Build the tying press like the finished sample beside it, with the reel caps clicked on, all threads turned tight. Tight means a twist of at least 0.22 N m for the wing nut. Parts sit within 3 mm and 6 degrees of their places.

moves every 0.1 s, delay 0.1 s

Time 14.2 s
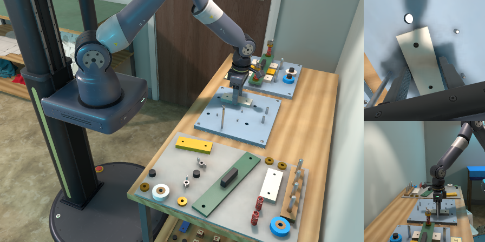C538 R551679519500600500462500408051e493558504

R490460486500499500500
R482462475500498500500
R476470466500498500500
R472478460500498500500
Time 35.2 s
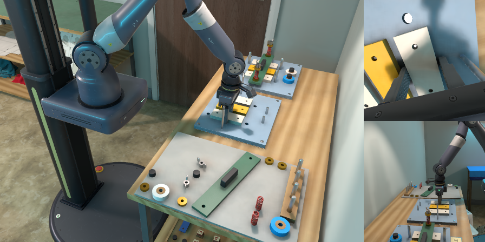C538 R539684490500600500462500408051e492554489

R499495500
R499491500
R499484500
R498477499
R498465497
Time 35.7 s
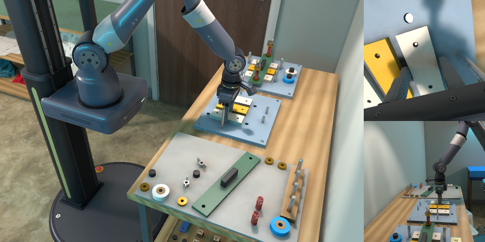C538 R539679491500600500462500408051e488550489

R498453494500501500500
R498447488
R497449480500502500500
R496457468500504500500
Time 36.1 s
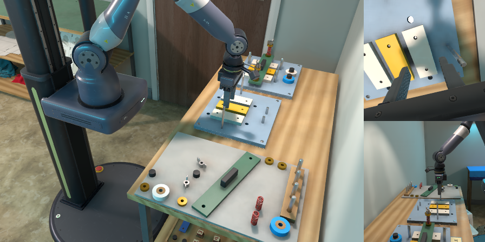C538 R538659487500600500461500408051e476540486

R495465457500505500500
R495479450500505500500
R494489445499506500500
R494499444499506500500
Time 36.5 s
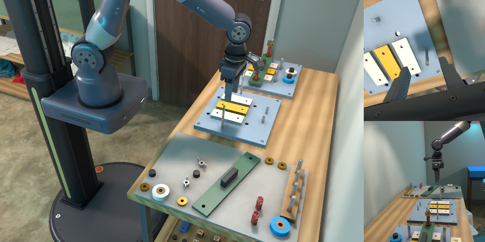C538 R537647468500600501454501411051e470537478

R494505443500507500531
R494508444500507500500
R494510444499506500500
R495513445499506500500
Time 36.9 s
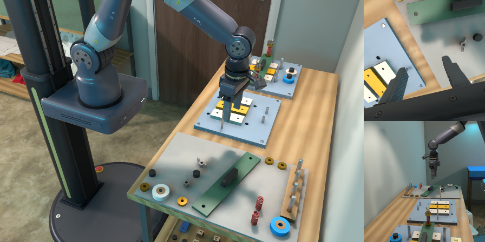C538 R535649444500600501445501416069e472540467

R495517447499506500500
R495521454499505500500
R496525461499504499500
R497530471500503499500
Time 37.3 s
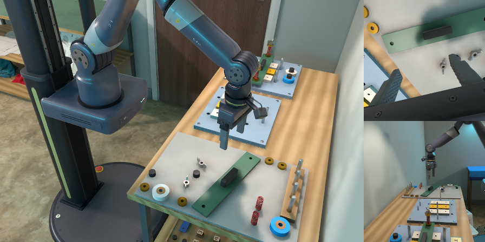C538 R534657423500600500439500421082e477547456

R497533478500503500500
R498528487
R499521495
R499511499
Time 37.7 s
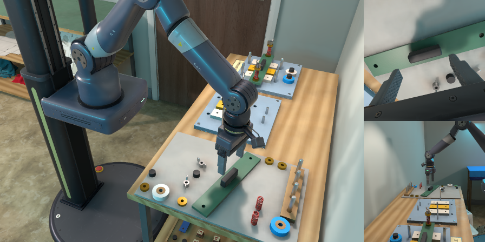C538 R534670414500600500436500423082e481555449

hold
hold
hold
hold
hold
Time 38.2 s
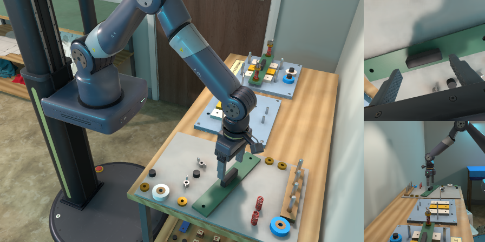C538 R534672414500600500436500423082e482555449

R500499501
hold
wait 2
R499506500
R500514500
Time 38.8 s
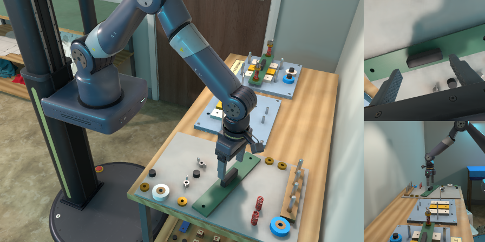C538 R534673415500600500436500423082e482556449

R500519500
R500521500
R499518500
R499514500
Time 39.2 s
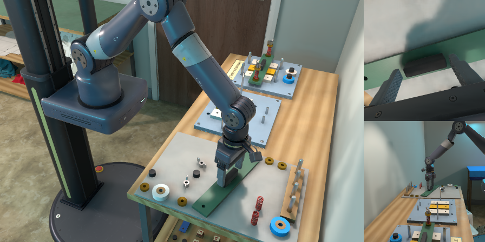C538 R534681414500600500436500423082e485561447

hold
R499502500
hold
R499499500500499500460
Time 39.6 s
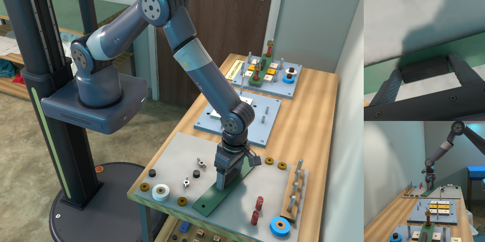C538 R534683414500600500436500423082e486562446

R499499500500499500460
R500499500500500500460
R500499500500500500460
R500499500500500500490
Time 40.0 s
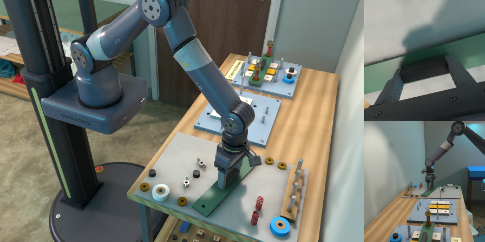C538 R534683414500600500437500422069e486562446

R499499500500500500490
R499499500500500500490
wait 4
R500491500
R500482502
R500468508
R501458517500499500500
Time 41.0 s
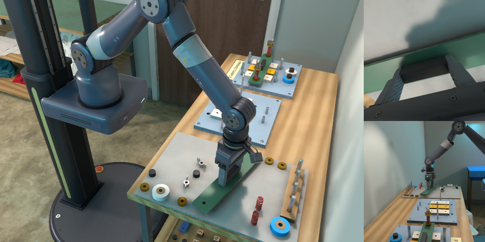C538 R534677416500600500437500422069e484558449

R503458530500497500500
R505466540500496500500
R506473546500496500500
R507477549500496500500
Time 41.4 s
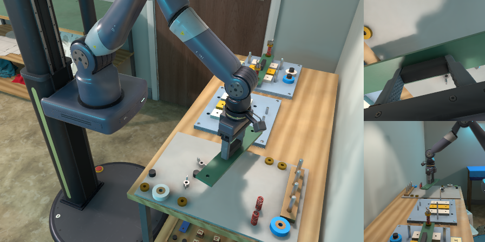C538 R536662431500600500441500419069e479547460

R507482550500495500500
R506485550500495500500
R506487551501495500500
R507487552501495499500
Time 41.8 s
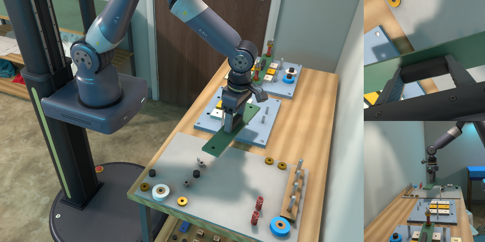C538 R539656453500600499447499415069e476542472

R507488552500495499500
R507488551500495500500
R506489551501495500500
R507490551501496500500
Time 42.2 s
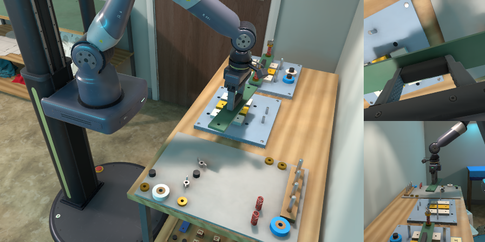C538 R541651476500600499453500412069e475540482

R507492551500496500500
R507494549500495500500
R505497545501495500500
R504501538501496500500
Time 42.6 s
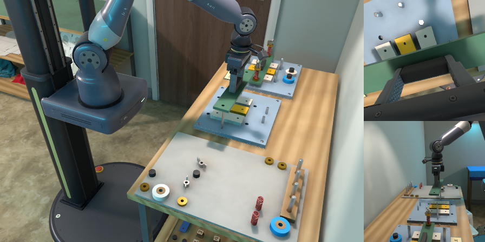C538 R544650497500600499459499409069e476540492

R503506526
R502508515500499499500
R500505506
hold
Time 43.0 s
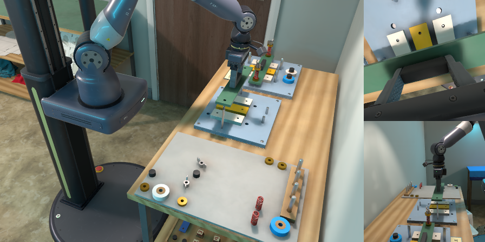C538 R545653505500600499462500408069e478542495

R499498499
hold
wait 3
R498498498
hold
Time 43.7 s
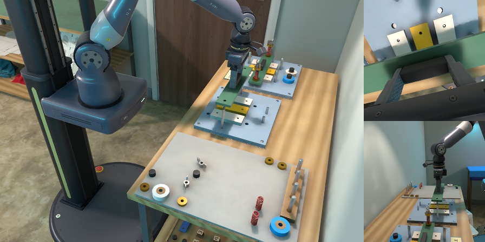C538 R545653505500600500462500408069e478542495

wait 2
R499498499
R498501499
R498503499
R499504499
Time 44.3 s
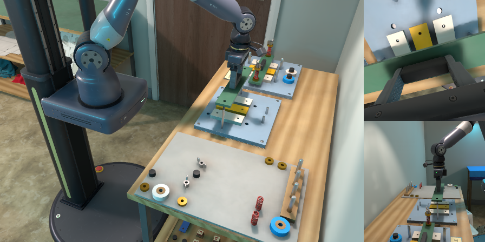C538 R545654505500600500462500408069e479542495

R499503499
R499503499
R499504500
R499504500
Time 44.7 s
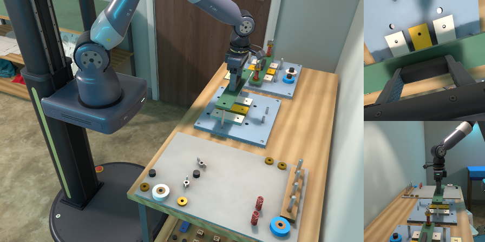C538 R545656505500600500462500408069e480543495

R498503500
R498503499
R499503499
R500503499
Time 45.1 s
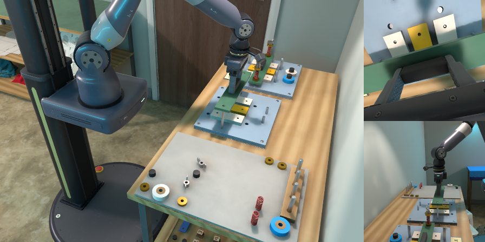C538 R545659505500600500462500408069e481544496

R499503499
R499502500
hold
hold
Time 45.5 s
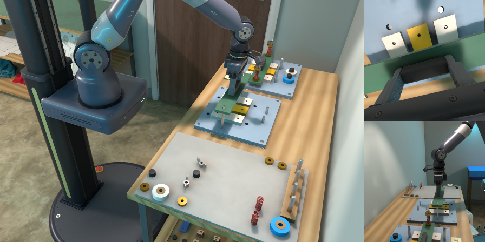C538 R545661505500600500462500408070e482545496

hold
R498508499
R498520499
R499530499
R499532499
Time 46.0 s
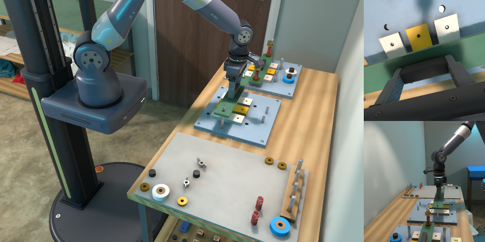C538 R545667505500600500462500408069e486549496

R499524499
R499514500
R499505500
hold
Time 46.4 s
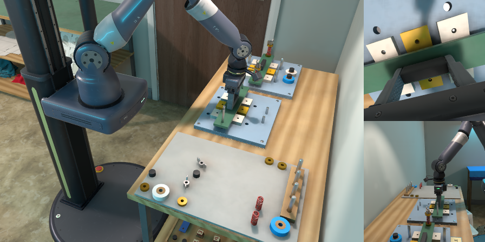C538 R545677505500600500462500408070e490553497

hold
R499499499500500500510
R499499499500500500508
hold
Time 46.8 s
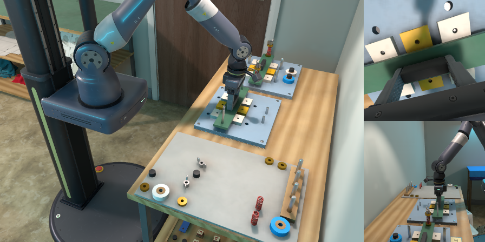C538 R545677505500600500462500408078e490553497

hold
hold
hold
hold
hold
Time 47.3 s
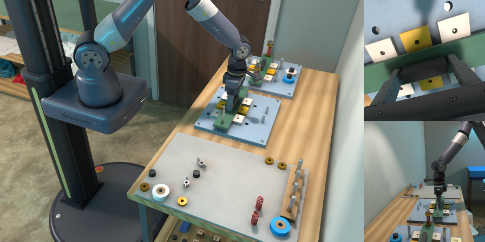C538 R545677505500600500462500408078e490553497

hold
R499494500
R499488500
R499479499
R498471498
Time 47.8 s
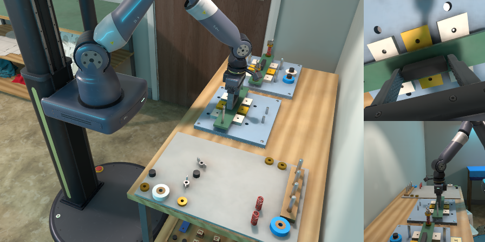C538 R545674505500600500462500408078e488551497

R494463491
R488459483
R480466470
R474477460
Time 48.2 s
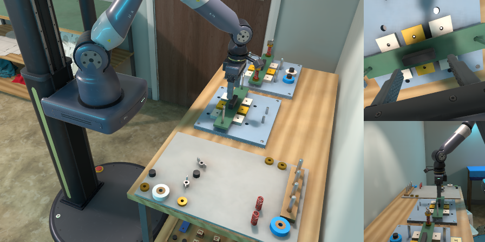C538 R542658500501600500462500408078e477541492

R471487453
R470495453500501500500
R469501452
R470504452500501501500
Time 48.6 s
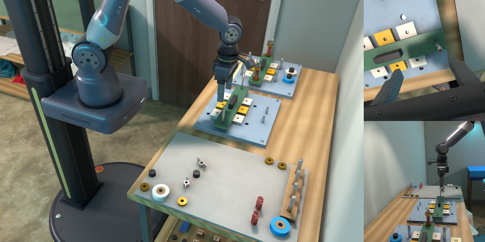C538 R530654480501600500461500408078e468535483

R470506453
R470508453
R470509453499501500500
R470510452499501500484
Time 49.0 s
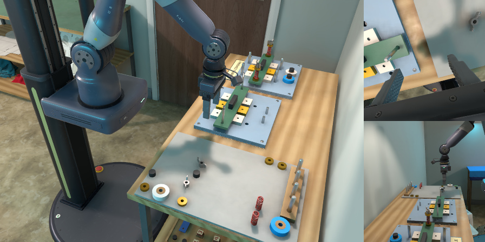C538 R518657459500600501460501408078e464534474

R470510453
R471510454
R471511453500501500500
R471512453
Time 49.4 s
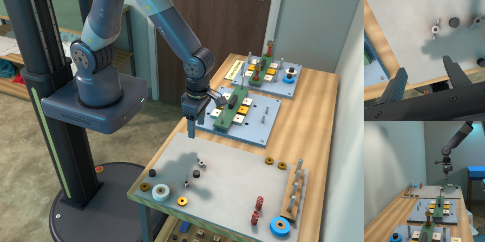C538 R506661439500600501459501409062e461535463

R470512453
R471513453499501500500
R473514456
R475514460
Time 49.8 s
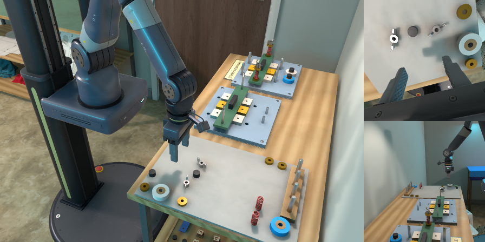C538 R494667419501600501458501409062e459539451

R477515464
R480517469
R485517477499501501500
R491514486
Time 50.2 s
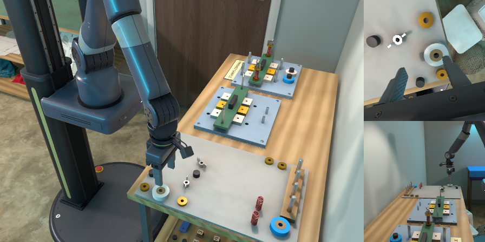C538 R485674404500600501458501409062e458545440

R497508494
hold
hold
hold
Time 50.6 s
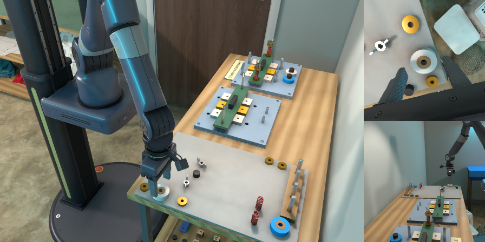C538 R484677401500600500457500410062e458546438

hold
hold
R500500501
hold
R500500501
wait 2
R499508501
R498517502
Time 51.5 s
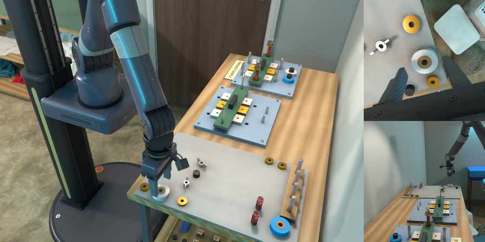C538 R484677401500600500457500410062e459547437

R499520501
R499518500500500499500
R500510500
hold
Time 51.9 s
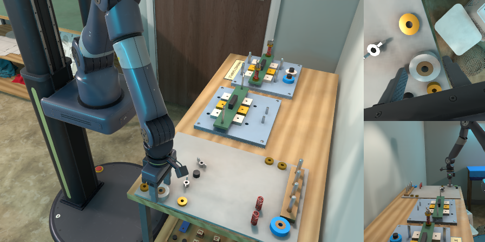C538 R483685402500600500457501410062e461551433

hold
R499499500500500500460
R499500500500500500460
R500500500500500500460
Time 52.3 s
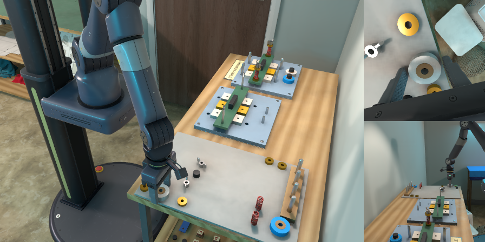C538 R483686402500600500457501410053e461551433

R500499501500500500460
R500499501500500500490
R499499500500500500490
R499500500500500500490
hold
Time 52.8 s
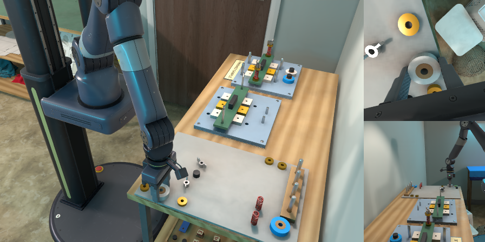C538 R483686402500600501457501410048e461551433

hold
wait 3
R500491500
R502483502
R512479513
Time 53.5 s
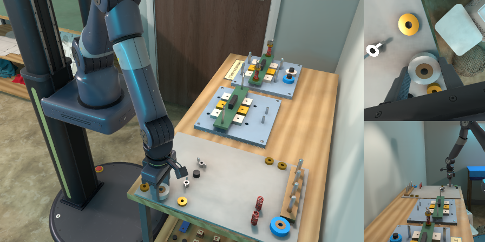C538 R484682402500600500457501410048e460549435

R524480526
R533484534500499500500
R536489537500499500500
R538493538
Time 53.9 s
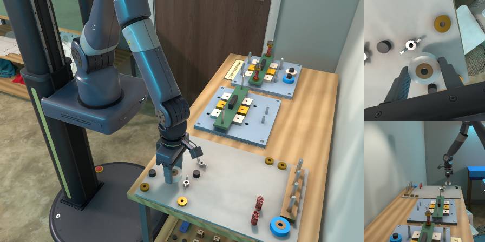C538 R496675415500600500458500409048e465544447

R538495539
R537495538
R537496538500499499500
R538496538
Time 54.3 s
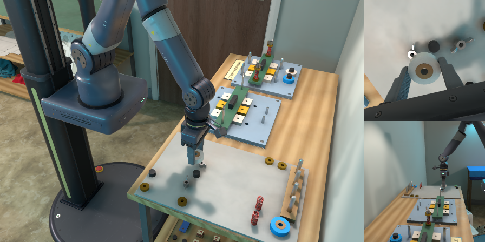C538 R512674432500600499458499409048e473544457

R538497538501499500500
R537497538
R536498537
R537498537500499499500
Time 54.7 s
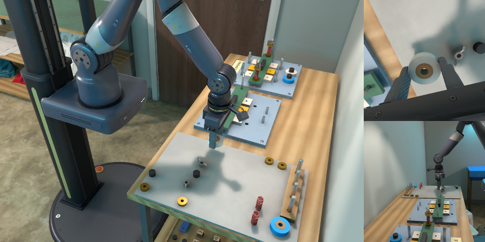C538 R528673449499600500459500409048e480546467

R538498538
R537498538
R537498538
R537498538
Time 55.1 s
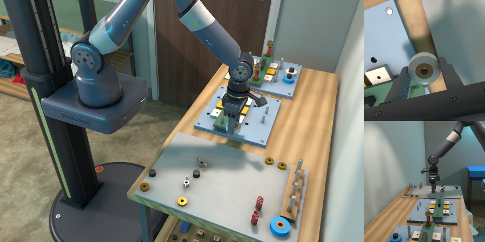C538 R545672466500600499460499408048e488551476

R537498537501499500500
R538498538
R537499537
R534499535500499499500
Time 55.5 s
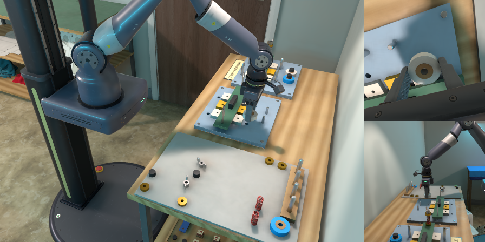C538 R561672483499600500461500408048e496559485

R531499532
R529500530
R526501526
R520503520
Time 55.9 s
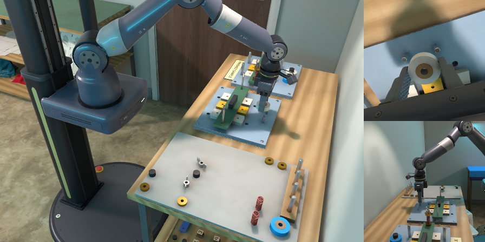C538 R574672496500600500461499408048e502568492

R513503514
R506502507
hold
hold
